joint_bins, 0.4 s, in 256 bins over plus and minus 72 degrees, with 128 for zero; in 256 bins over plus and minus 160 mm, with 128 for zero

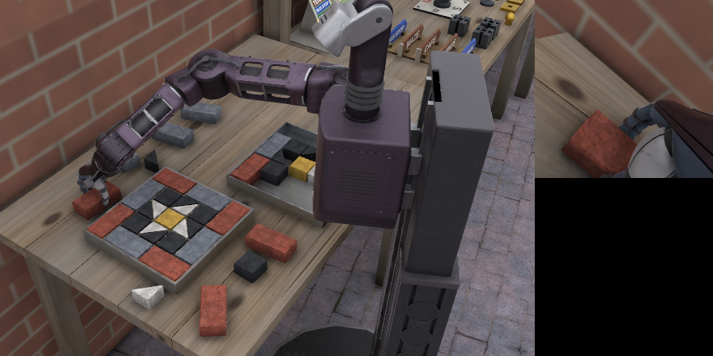R joints 90 15 -112 70 58 -69 98, 635 -76 30, 0 0 -100, 87 -50 0, 48, tips 13 10 105, 20 70 105, 5 70 105, -9 34 55, -18 33 50. Torso joints 622. Base. Camera 73 914 1002, 12 -75 -65, -99 -16 0

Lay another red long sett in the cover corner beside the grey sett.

128 128 128 128 128 128 128 96 129 141 126 127 121 127 127 121 126 128 128 125 128 128 125 128 128 128 128
